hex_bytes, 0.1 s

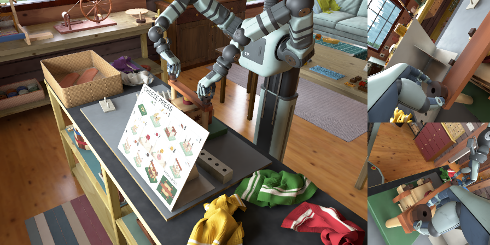R -48 596 1317, 0 100 0, 74 0 -67, 21, tips 12 14 104, 13 57 105, 5 38 53, -9 35 47. L 88 594 1089, 0 100 -2, 93 0 37, 20, tips 14 -15 105, 13 -58 105, 5 -38 53, -8 -36 47. Base. Camera 1633, 0 55 84, 100 0 0

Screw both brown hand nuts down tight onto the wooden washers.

7F27FB8018077F6A92ED78008008007FB81180C80080080080080C80180080080080A801AA9EE9800800800800800800800800800800800800800800800
